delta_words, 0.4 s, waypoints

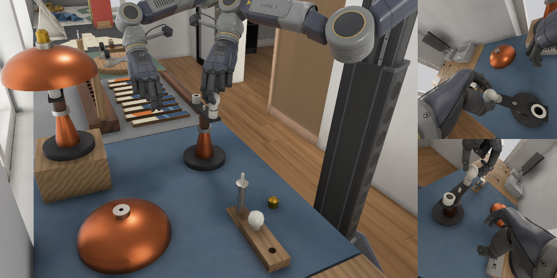R -160 385 860, 0 100 1, 42 1 -91, 55, tips 15 12 124, 24 81 125, 7 81 125, -10 40 66, -21 39 60. L 14 340 798, 0 100 0, 35 0 94, 27, tips 15 -26 124, 24 -68 125, 7 -68 125, -10 -40 63, -21 -39 57. Base. Camera 1348, 0 51 86, 100 0 0

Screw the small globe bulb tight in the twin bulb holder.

R right 0 close 1t500500500i500500500m500500500r500500500l500500500 L right 1 near 2 cw 39 close 15t501486496i499506498m500507497r500500496l500500497 B500500500
